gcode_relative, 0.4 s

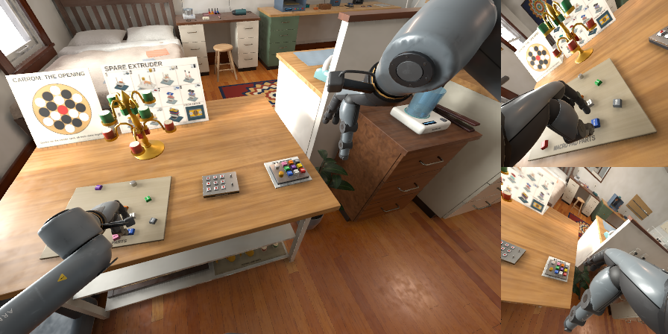R 492 -154 1142, 0 0 -100, 100 0 0, 96, tips 17 -13 122, 29 106 123, 6 107 125, -18 107 121. L 398 395 853, 4 1 -100, -88 -48 -4, 8, tips 17 -29 123, 25 -64 125, 6 -44 75, -13 -40 67. Camera 130 6 1406, 69 5 -72, 7 -100 0

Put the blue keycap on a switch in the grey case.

T2 G91 G1 X-1.8 Y1.1 Z-10.5 A0.0 B0.0 C0.0 S8.6
